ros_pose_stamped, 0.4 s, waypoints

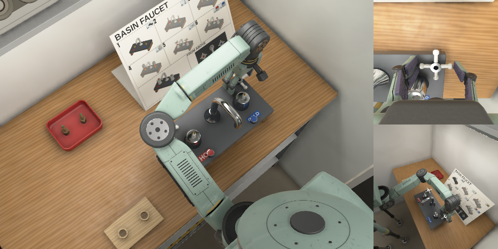R 595 -335 87, 0 0 -100, 1 -100 0, 81. Base. Camera 222 269 1328, 27 -28 -92, -64 -77 5
pose: {position: {x: 0.5948, y: -0.3349, z: 0.0874}, orientation: {x: 1.000, y: 0.004, z: 0.000, w: 0.001}}
gripper: {position: 0.0813}
base: {forward: 0.0000, left: 0.0000, turn_left: 0.000}

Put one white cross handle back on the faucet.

pose: {position: {x: 0.5948, y: -0.3349, z: 0.0874}, orientation: {x: 1.000, y: 0.003, z: 0.001, w: 0.002}}
gripper: {position: 0.0622}
base: {forward: 0.0001, left: 0.0000, turn_left: 0.000}
